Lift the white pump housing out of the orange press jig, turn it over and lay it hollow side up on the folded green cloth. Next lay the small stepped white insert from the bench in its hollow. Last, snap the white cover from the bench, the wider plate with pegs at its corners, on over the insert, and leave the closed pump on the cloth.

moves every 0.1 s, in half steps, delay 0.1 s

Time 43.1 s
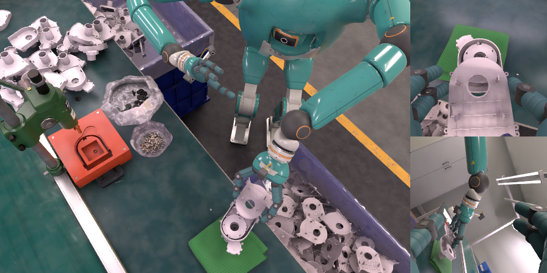C561 R513686393563470428455411498088t500447646i512552647m488552647e441697500 L531709317462574445424509564073t500543645i512448647m488458647e613643389

L490504486501500498500
L479508471503500497500
L471512462
L466512458503498497500
R500500500 L471516462503498497500
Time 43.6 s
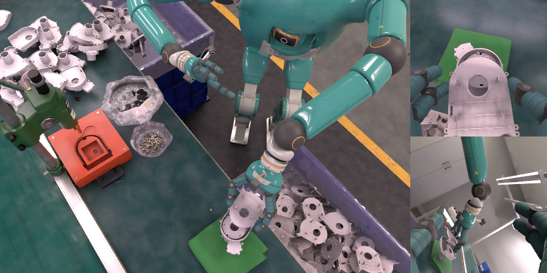C561 R513686392563470428455411498088t500447646i512552647m488552647e441697500 L526711310463576446424509564073t500543645i512448647m488458647e607651388

L479520471
L490518481500500500500
L496514492
L499510497
L501508498
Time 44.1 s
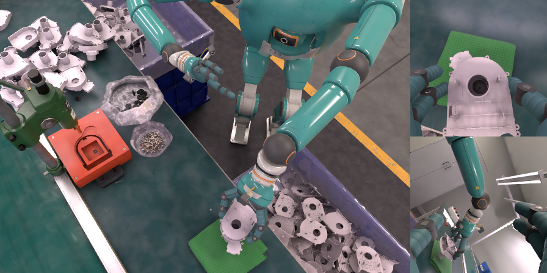C561 R513686392563470428455411498088t500447646i512552647m488552647e441697500 L522716305464577447424509565074t500544645i512448647m488457647e593667392

L501506498
Lt500499501
hold
Lt500498501
Lt500495500
Lt500494500m500506500
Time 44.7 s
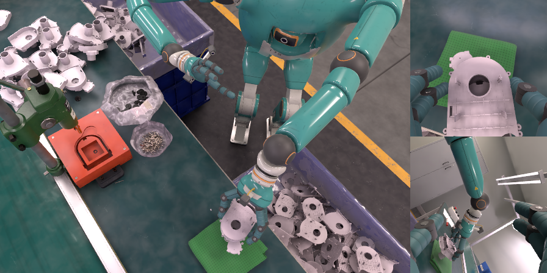C561 R513686393563470428455411498088t500447646i512552647m488552647e441697500 L522716305464577447424509564076t500546646i512448647m488457647e593668392

Lt500498500m500502500
L501502503497500501500t500501500m500499500
Lt500503500i500498500m500498500
L502504501t500504500i500496500m500497500
Lt500504500i500495500m500496500
Lt500504500i500499500m500494500
